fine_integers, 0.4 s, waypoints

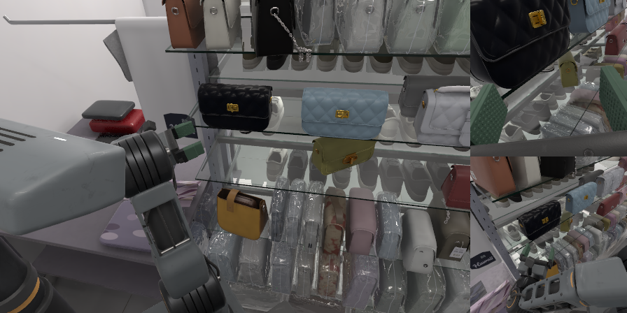R 398 -185 255, -18 -97 14, -98 18 -1, 94. Camera -305 42 781, 69 -34 -64, -51 -86 -9
39848,-18511,25480,9700,-11850,11353,9400

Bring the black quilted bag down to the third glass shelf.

49371,-15821,34383,9190,-12031,10926,9400
